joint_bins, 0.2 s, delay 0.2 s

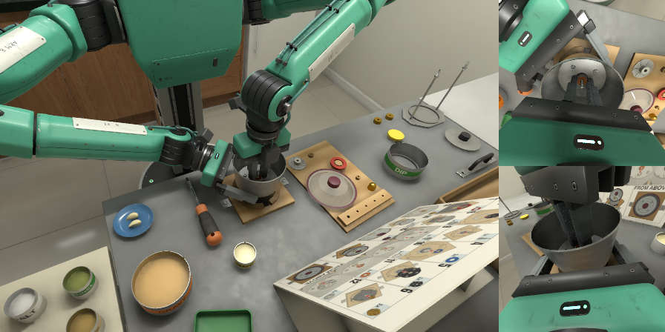R joints 93 38 -121 124 -24 -38 -67, 558 2 51, 63 74 -26, 76 -65 -1, 105. L joints 114 14 -118 96 112 -67 73, 559 2 71, 0 0 -100, -1 100 0, 18. Torso joints 541. Base. Camera 906 -230 550, -58 35 -74, 46 89 6

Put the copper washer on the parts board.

128 128 128 128 128 128 128 222 134 128 129 128 134 125 126 36 127 128 128 128
